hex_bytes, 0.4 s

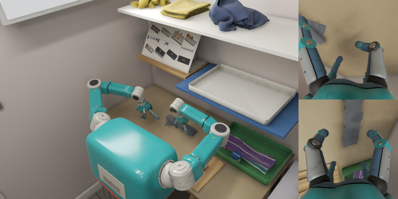R 146 1062 1147, 27 93 24, 96 -25 -8, 114, tips 0 -65 124, 62 0 124, 0 63 124, -62 0 124. L -99 1059 1272, 20 96 20, -62 28 -74, 47, tips 0 30 123, 96 0 108, 0 -30 123, -92 0 112. Base. Camera 1153, -5 59 80, 100 8 0

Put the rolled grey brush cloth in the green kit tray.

97275989C8AB7657E33C480085480D78780080E80079180F87A80080E8008008008008008009F7800800800800800800800800800800800800800800800
